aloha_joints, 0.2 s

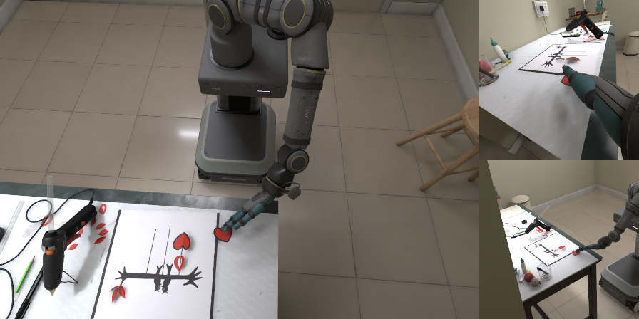R joints -52 63 -35 90 -63 26 -159, 622 113 733, 78 16 -60, 12 -99 -11, 25, tips 46 87 63, 23 121 81, 5 129 86. Torso joints 441. Camera 735 83 1410, -43 -4 -90, -7 100 -1
[-0.915, 1.093, -0.616, 1.578, -1.103, 0.448, -2.771, 0.31, 0.046, 0.087, 0.063, 0.023, 0.121, 0.081, 0.005, 0.129, 0.086, 0.441]

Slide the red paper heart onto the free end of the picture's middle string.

[-0.915, 1.065, -0.626, 1.594, -1.109, 0.443, -2.778, 0.30, 0.047, 0.087, 0.063, 0.022, 0.121, 0.081, 0.002, 0.128, 0.087, 0.441]
